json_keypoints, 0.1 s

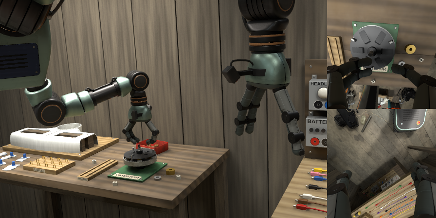R 447 -431 1121, 0 0 -100, 0 100 0, 126, tips 0 -75 146, 12 74 147, -12 74 147. L 467 331 908, -1 1 -100, 63 -78 -1, 36, tips 0 28 130, 12 -26 131, -12 -26 131. Base. Camera 28 -981 1323, 37 91 -21, 92 -39 -7
{"right": {"points": [447.3, -430.8, 1241.0, 447.2, -503.8, 1121.0, 447.2, -357.7, 1121.1], "thumb": [0.0, -74.9, 145.6], "index": [11.5, 73.6, 146.7], "middle": [-11.5, 73.6, 146.7]}, "left": {"points": [467.8, 330.6, 1028.0, 484.7, 309.6, 907.7, 449.2, 353.2, 908.2], "thumb": [0.0, 27.5, 129.5], "index": [11.5, -25.9, 130.9], "middle": [-11.5, -25.8, 130.6]}, "base": [0.0, 0.0, 0.000]}

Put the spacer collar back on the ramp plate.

{"right": {"points": [447.4, -431.3, 1240.8, 447.3, -504.2, 1120.7, 447.3, -358.1, 1120.9]}, "left": {"points": [472.9, 289.9, 1015.1, 491.2, 269.6, 895.0, 454.7, 312.1, 895.3], "thumb": [0.0, 27.1, 130.1], "index": [11.5, -26.5, 130.7], "middle": [-11.5, -26.0, 130.5]}}
